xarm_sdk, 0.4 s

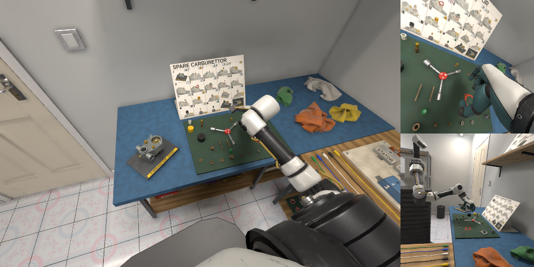R 456 -459 131, 1 0 -100, 86 -50 1, 37, tips 15 11 113, 15 83 114, 6 44 75, -10 40 66, -22 39 59. Base. Head -26 49. Camera 67 -39 694, 58 -28 -76, -43 -90 0
arm.set_servo_cartesian([455.7, -458.7, 131.3, 179.4, -0.5, 59.7])
arm.set_gripper_position(330)
arm.move_thumb(15.4, 10.9, 112.8)
arm.move_index(14.9, 82.8, 113.9)
arm.move_middle(6.0, 43.5, 74.7)
arm.move_ring(-9.7, 40.4, 66.4)
arm.move_little(-21.7, 39.3, 59.2)
base.move(0.0, 0.0, 0.0)
head.move(-25.7, 48.8)

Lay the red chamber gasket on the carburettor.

arm.set_servo_cartesian([427.2, -545.5, 88.8, 179.8, -0.2, 33.0])
arm.set_gripper_position(333)
arm.move_thumb(15.3, 10.6, 113.4)
arm.move_index(14.9, 82.6, 114.1)
arm.move_middle(6.0, 43.5, 74.4)
arm.move_ring(-9.8, 40.5, 66.7)
arm.move_little(-21.1, 39.5, 59.9)
head.move(-25.6, 48.7)
